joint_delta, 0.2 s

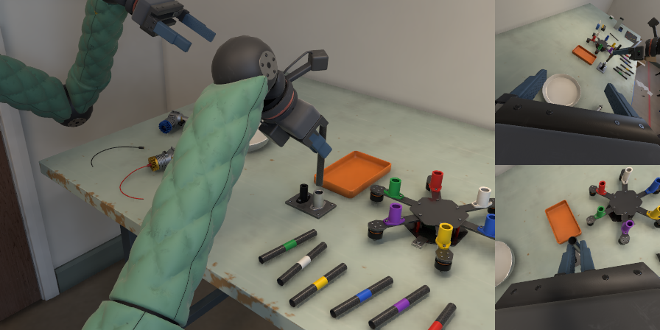R joints 58 19 -48 107 -137 88 28, 832 66 120, 55 38 -74, 56 -83 0, 11. L joints 18 50 10 143 -121 83 29, 610 349 213, 82 -32 -48, -30 -95 11, 110. Torso joints 509. Camera 741 -715 511, -3 88 -48, 100 3 -1

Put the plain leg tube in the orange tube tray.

R520506488496518493441489
